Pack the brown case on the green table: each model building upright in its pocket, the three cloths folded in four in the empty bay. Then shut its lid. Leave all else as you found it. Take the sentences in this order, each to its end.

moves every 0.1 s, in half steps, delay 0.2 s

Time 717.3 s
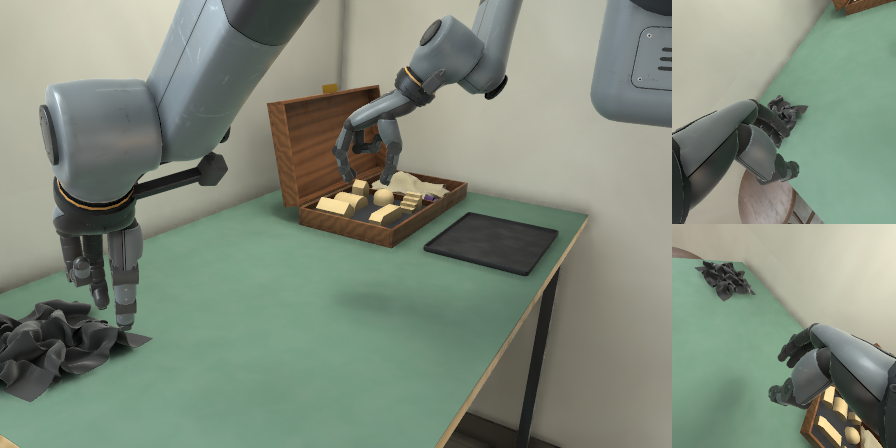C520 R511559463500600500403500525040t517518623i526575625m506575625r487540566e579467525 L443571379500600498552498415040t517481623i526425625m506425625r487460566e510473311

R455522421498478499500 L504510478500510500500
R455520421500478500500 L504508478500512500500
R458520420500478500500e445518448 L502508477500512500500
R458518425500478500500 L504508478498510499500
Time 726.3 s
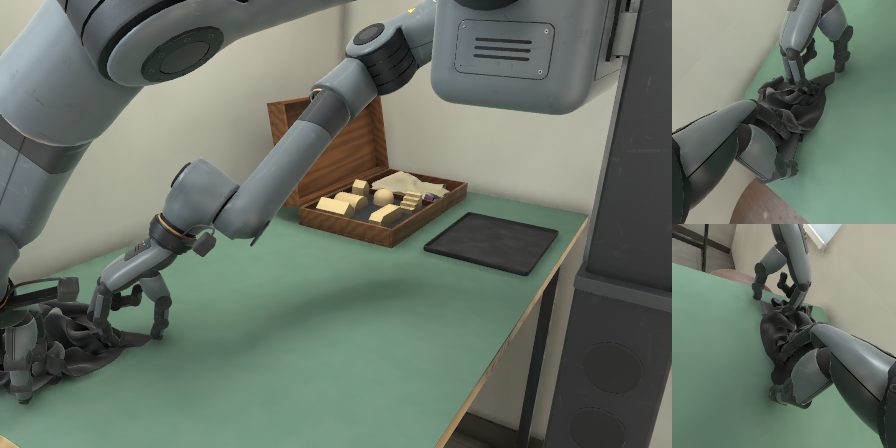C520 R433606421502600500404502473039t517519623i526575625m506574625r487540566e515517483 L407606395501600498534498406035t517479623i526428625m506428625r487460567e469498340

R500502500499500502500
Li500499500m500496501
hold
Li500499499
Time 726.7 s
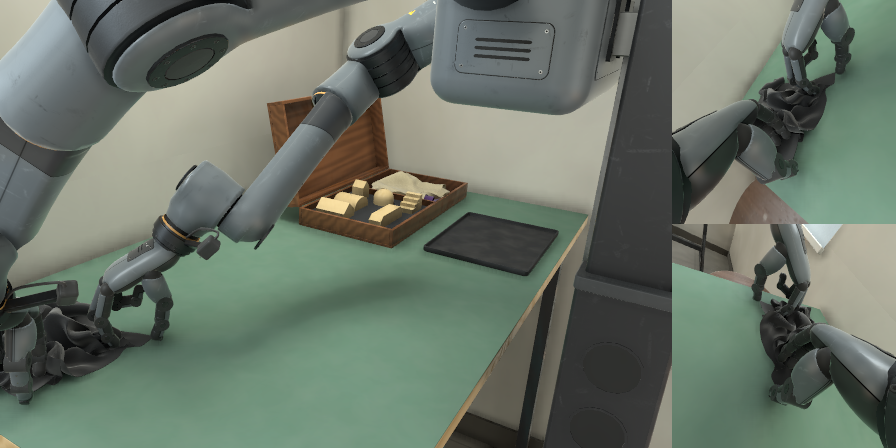C520 R433606421499600500404499473039t517519623i526574625m506574625r487540566e516517484 L407606395500600499534499406034t517479623i526428625m506428625r487460567e470499340

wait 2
Li500499500
Rt500504500i500495500m500495500 Lt500496500i500503500m500504500
R502502501 L500504500i500504500m500505500
R504502502t500504500m500495500 L501502498t500496500m500506500
R505504503t500504500i499494500m500495500 L501502494t500496500i500504500m500506499
R505504503t500504500m500495500 Li500504500m500506499
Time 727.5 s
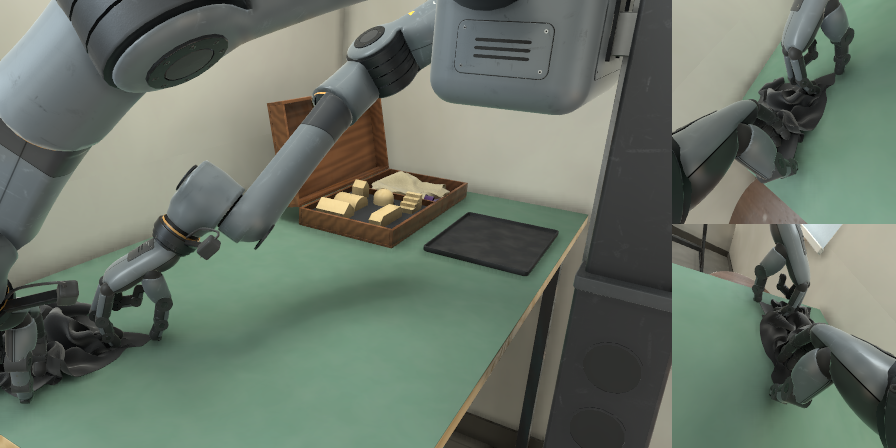C520 R433606421499600500404499473033t517522623i526573625m506571625r487540566e516518484 L407606395500600500534499406030t517476623i526430624m506430625r487460567e470499340

R507504503t500504500i500498500m500494500 L503502495t500497500i500504500m500506499
R507504503t500504500i500499499m500494500 L502502496t500497500i500504500m500504500
R507504503t500504500m500494500 L502502496t500496500i500505500m500504500
R508504502t500504500m500494499 L502504496t500496500m500504500
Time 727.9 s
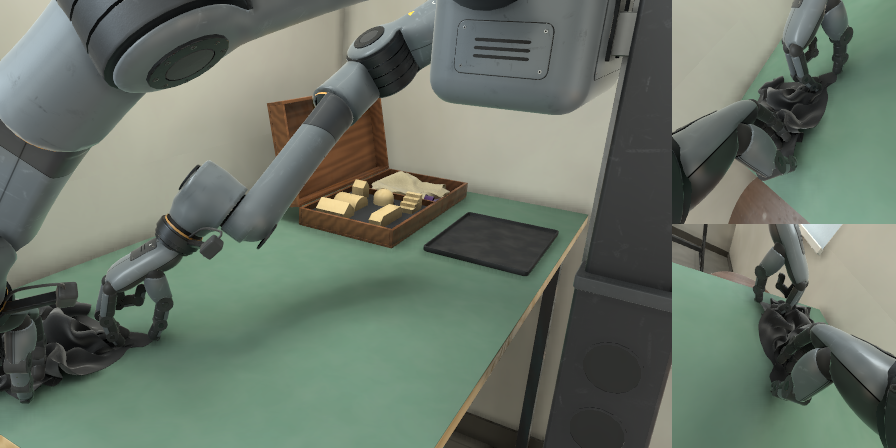C520 R433606422499600500404499473026t517526624i526571625m506565625r487540566e516518485 L407606394501600499534499406021t517472623i525433625m506437624r487460567e470499339

R508502502t500504500i500499500m500494500 L503504495t500496500i499506500m500504500
R505502503t500504500m500495500 L502504492t500496500i500502499m500504500
R504504502t500504500m500495500 Lt500496500i500502499m500504500
R504504500t500504500m500494500 Lt500496500m500504500
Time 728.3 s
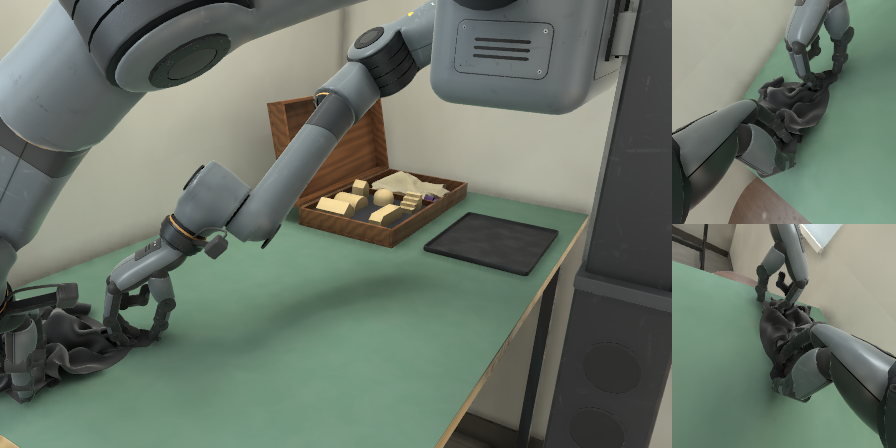C520 R435606422499600500404499473018t517531623i526572625m506558625r487540566e516518487 L407606394500600500534499406013t517468623i525435625m506442624r487460567e470499339

Rt500504500m500494500 L501502498t500496500i500501500m500504500
R502504501t500504500m500494500 Lt500496500i500501500m500504500
Rt500504500m500498499 Lt500496500m500505500
Rt500504500 L501504498t500496500m500505500
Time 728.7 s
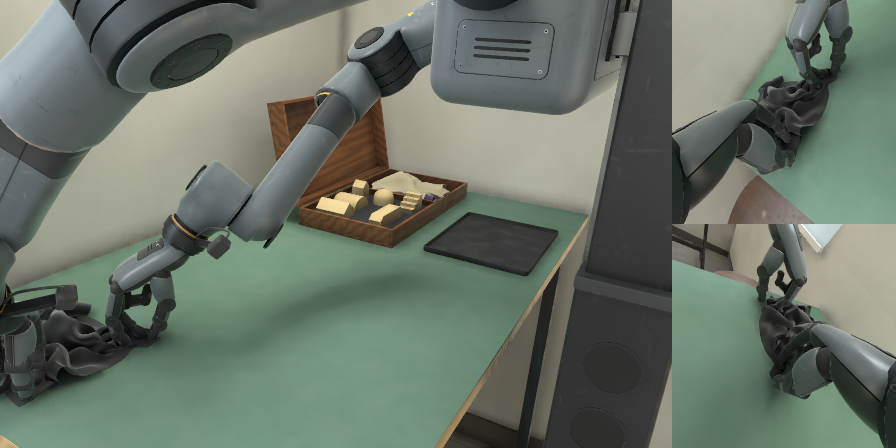C520 R435606422499600500404499473011t517535624i526573625m506552625r487540566e516518488 L408606393501600499534499406006t517463623i525435625m506447624r487460567e470499339

R502502501t500504500 Lt500496500
Rt500505500 Lt500495500
Rt500505500 Lt500494500
Rt500506500 Lt500494499i500503499m500503499
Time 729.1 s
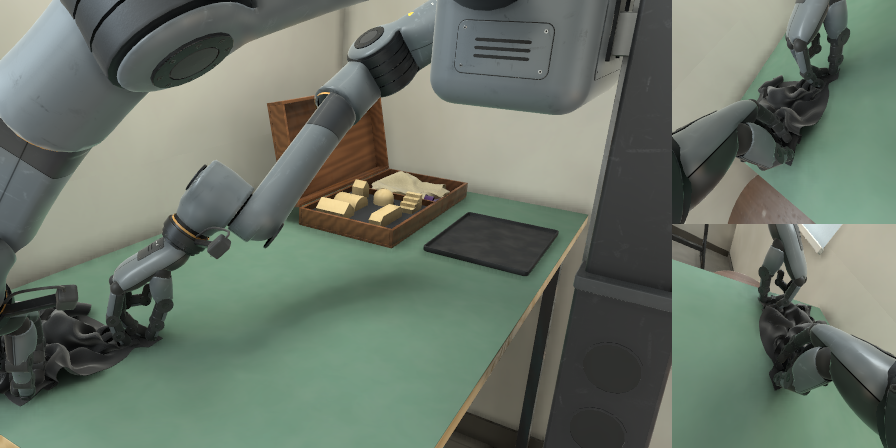C520 R436606422499600500404499473006t517539624i526573625m506550625r487540566e516518488 L408606393500600499534499406000t517460624i525435625m506451625r487460567e470499339

R498504499t501509497i500494499m500496498 Lt501485494i499509498m500508496r500500498
Rt502520492i499488498m500490495r500500497 Lt503476489i499514496m500513493r500500497
Rt504529485i499484496m500485492 Lt503473486i499514496m500515491r500500497
R500502500m500485492r500500497 Lt502478488r500500497
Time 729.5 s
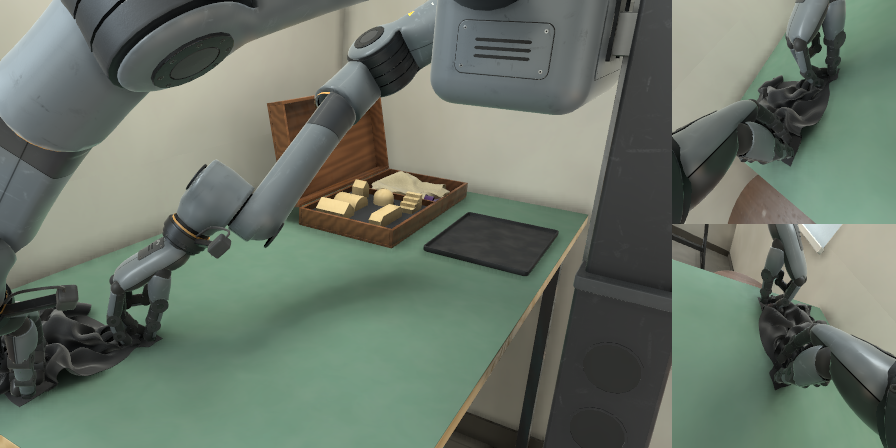C520 R436606422499600500404499473002t517542625i526571625m506551625r487540566e516518488 L408606393500600499534499406000t518455624i525438624m506451625r487460567e470499339

Rt501516491r500500497 Lr500500497
Rm500494497r500500497 Lm500505497r500500497
Ri499490497r500500497 Lr500500497
R500500500r500500497 L499500502r500500497
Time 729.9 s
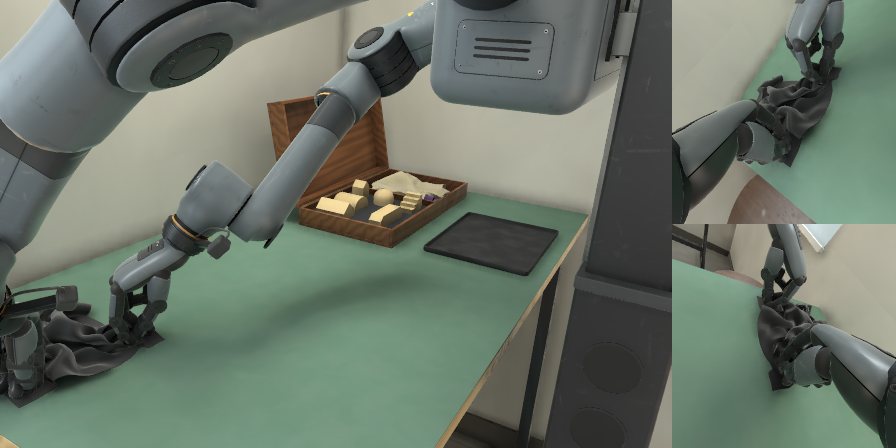C520 R436606422499600500404499473000t518557619i525565624m506541620r487540563e516518488 L408606393501600499534499406000t518448621i525440624m506460620r487460563e470499339

R500496500m500494496 L500494500
R502488501r500501498e503502508 L500488500i499512495r500499498
R504482500r500501498e505504513 L500482500r500499498
R506478501e501500516 L503478499
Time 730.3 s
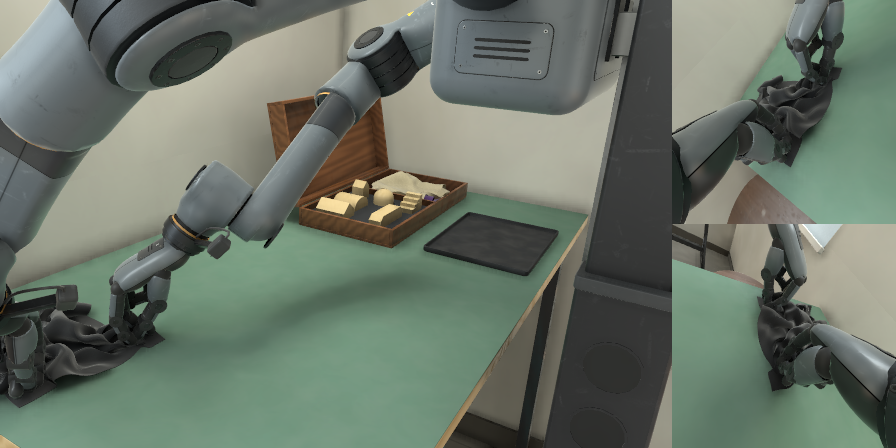C520 R436606422499600500404499473000t518557619i525565624m506541621r487540559e516518488 L408606393501600499534499406000t518448621i525440624m506460620r487460559e470498338

R504476500r500501499e497494516 L504476500r500499499
R504478502r500501499 L503478499t502483490i499511496m500501497r500499499
R504478502r500501499 L501478498t501491495i499507498m500497500r500499498
R502480501t501508495i499492498m500500499r500501498 L503480499t500499498i500503499m500494502r500499498
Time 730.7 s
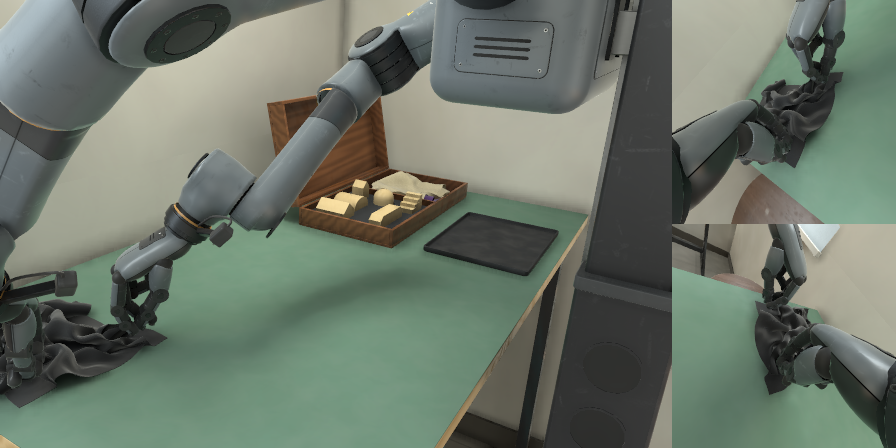C520 R436602422499600500404499473000t518557619i525565624m506541620r487541557e517518492 L408602393501600499534499406000t518448621i525440624m506460620r487458557e471494337

R502484501t500500499i500497499m500503500r500501498 L503482499t499507502i500499501m500492505r500499498
R503488499t499493502i500501500m500507502r500501498 L502488501r500500501
Rt498490503i500503501m500508503r500501500 Lt498506501r500501503
Rm500507503r500499503 Lr500501505
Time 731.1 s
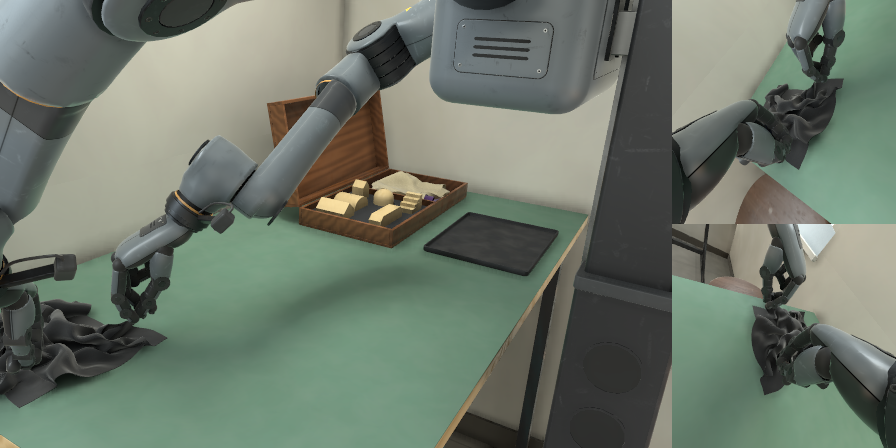C520 R437597423499600500404499473000t519556619i525565624m506543620r486543555e516516495 L409597392501600499534499406000t519450620i525439624m506458620r486457555e471491336

Rr500499504 L500500500r500501504
Rr500498504
Rt498480503i499494500m500515503r500498508 Lt498505502m500493503r500501502
Rt498475503i500499500m500516502r500498508 Lt498513503i500497500m500487504r500501503
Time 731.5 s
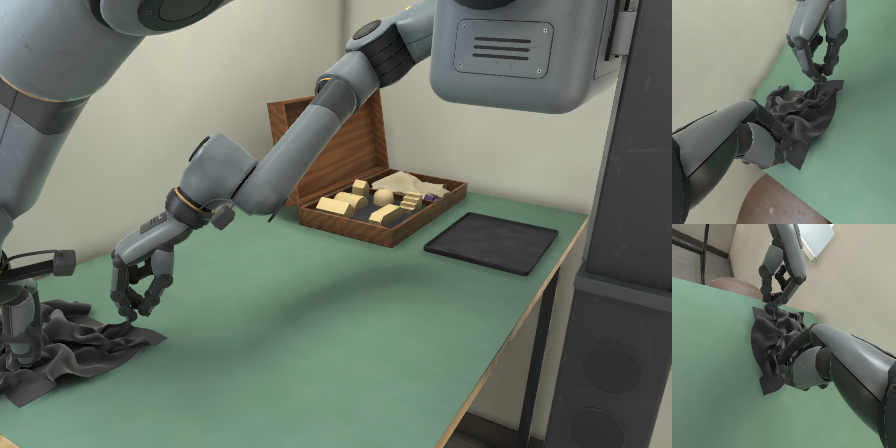C520 R437597423499600500404499473000t519551620i525568625m506546621r486542557e516515495 L409597392501600499534499406000t519451620i525438625m506456622r487458559e471490335

Rt498474502i500504500m500519502r500500506 Lt498522503i501493500m500482503r500501505
Rm500514501r500500503 Lt498525502i501492500m500481502r500501505
Rm500509501 Lm500485500r500500504
Rt500498501i500501500 Lt500508500r500500502
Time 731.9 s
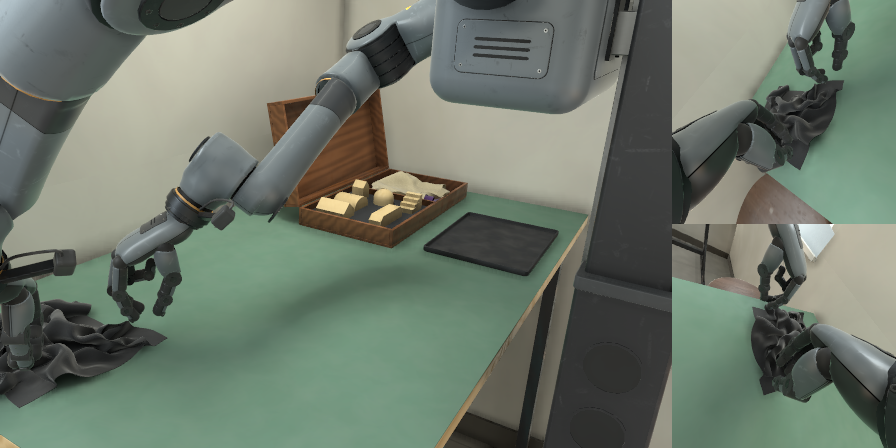C520 R437597423499600500404499473019t517529623i525567625m506562623r487540566e516515495 L409597392501600499534499406005t518462622i525435625m506445625r487459563e471490335

Lt500502500
Rt500501501m500500501
hold
Rm500499500
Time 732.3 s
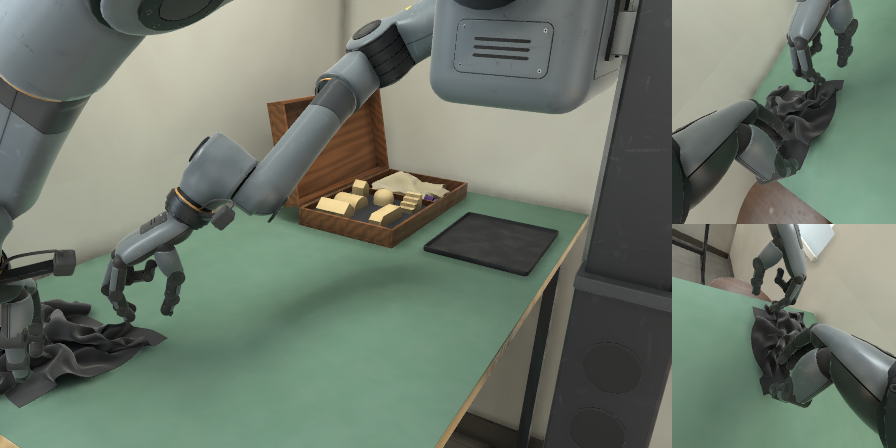C520 R437597423499600500404499473031t517523624i526570625m506571625r487540567e516515495 L409597392501600499534499406031t517478623i526430625m506430625r487460567e471490335

R502500501501500498500 Lt500499501
L501500498498500499500
R502500501500500496500 L499502497
R504500502501500494500 L497502496496502500500
R505502503503500495500 L498500495494502499500
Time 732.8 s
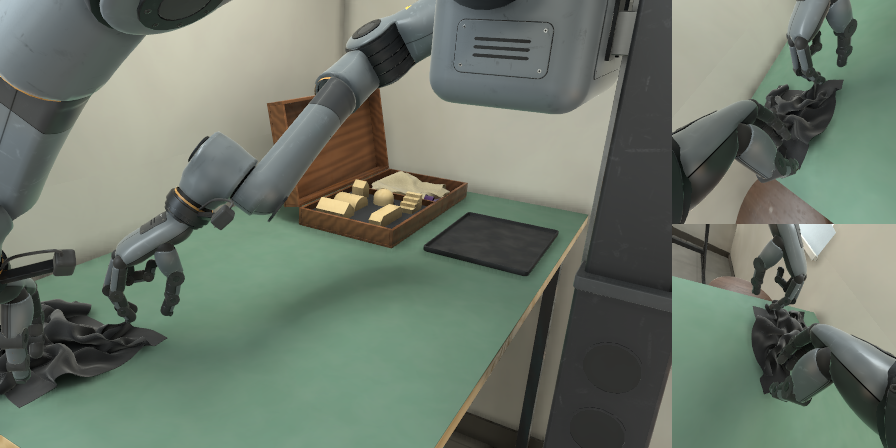C520 R437597423500600500404500473031t517523624i526570625m506570624r487540567e516515495 L409597392501600498534498406031t517477624i526430625m506430625r487460567e471490335

R508502502502500492500 L496500494493502497500
R507502503502500492500 L496502494493502497500
R505502503502500492500 L498502495492502498500
R505502503502500492500 L498502495492502498500
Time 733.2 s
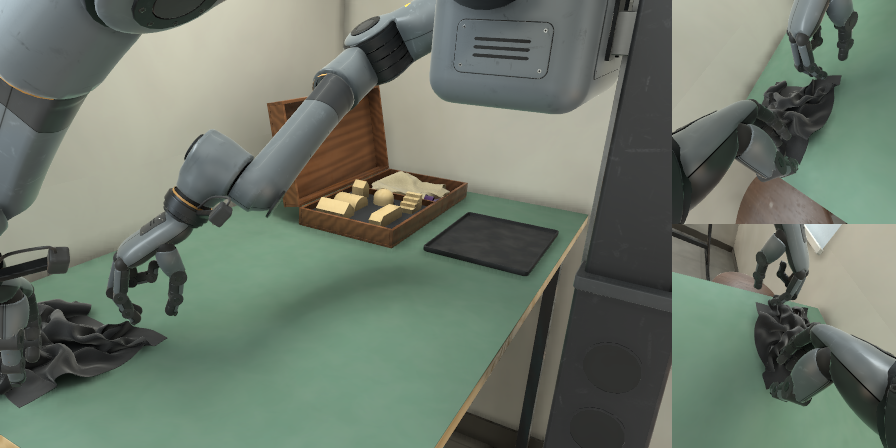C520 R439597423506600501404506473030t517523624i526570625m506570624r487540567e515514494 L408597391503600494532493406030t517477624i526430625m506430625r487460567e471490336

R505502503502500492500 L499504493492502498500
R507504503503502493500 L496506494492502498500
R505506503503502493500 L497508496493502497500
R504510502502500492500 L499510497495500497500
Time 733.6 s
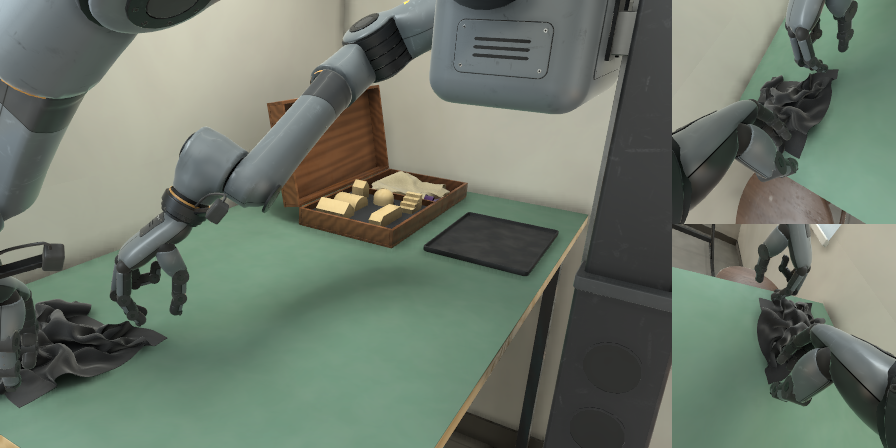C520 R440598424512599503405512473030t517523624i526570625m506570624r487540567e514513494 L408598389504599488531488406030t517477624i526430625m506430625r487460567e469490337

R504514502 L499514497
R502518501 L500518500
R502520501 L500520500
R502518501 L500518500
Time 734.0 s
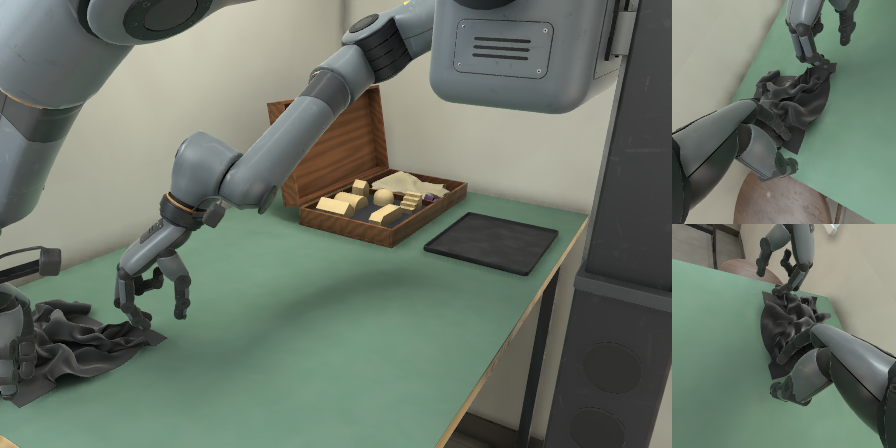C520 R441601424516599504405516473030t517523624i526570625m506570624r487540567e514513492 L407601388505599485530484406030t517477624i526430625m506430625r487460567e468492339

R499514502 L502512501
R500508500 L500506500
L500504500
hold
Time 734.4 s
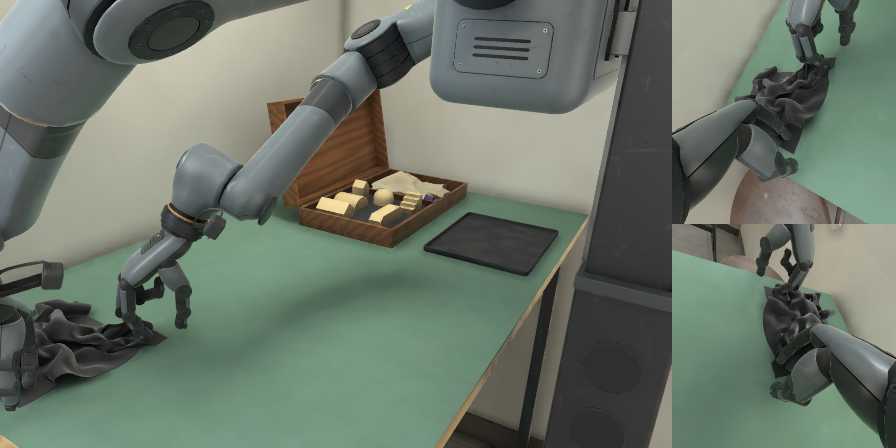C520 R441604424516599504405516473030t517523624i526570625m506570624r487540567e515515490 L407604388505599485530484406030t517477624i526430625m506430625r487460567e468495340

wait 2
R500502500
L501502498
R502502501
R502502501 L502504501
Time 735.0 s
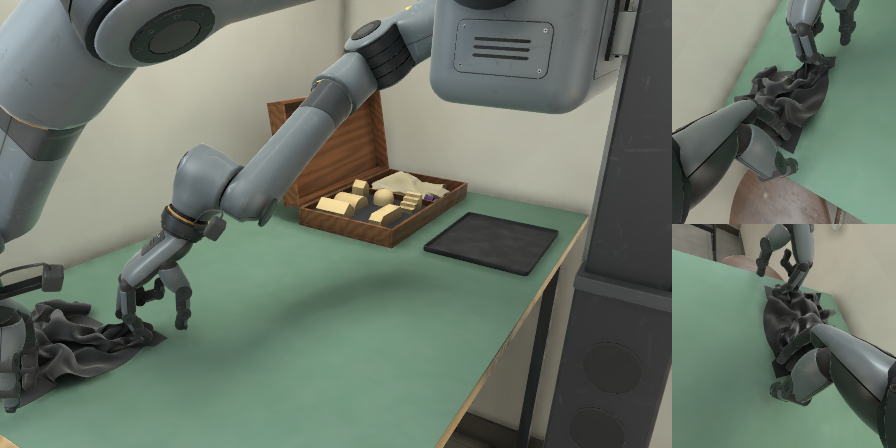C520 R441605424516599504405516473030t517523624i526570625m506570624r487540567e515516489 L407604388505599485530484406030t517477624i526430625m506430625r487460567e468495340

hold
R500502500 L500502500
R500504500 L501502498
L501504498
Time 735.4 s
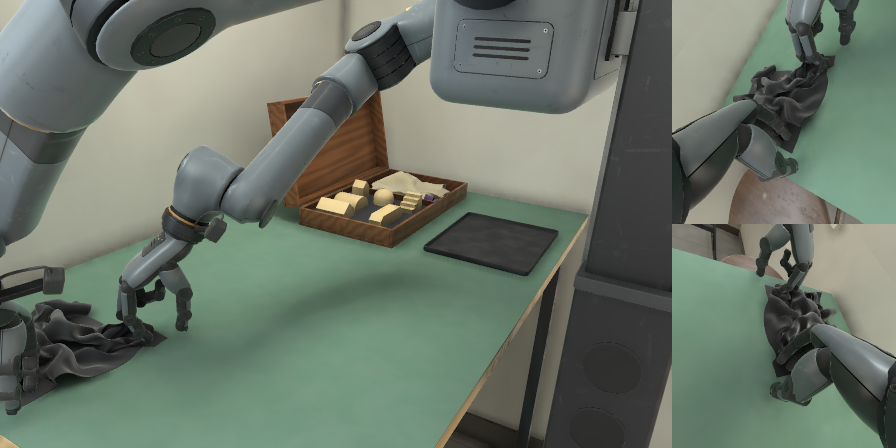C520 R441605424516599504405516473030t517523624i526570625m506570624r487540567e515516489 L407605388505599485530484406030t517477624i526430625m506430625r487460567e468496340

R502504501
L501504498
R502502501
hold
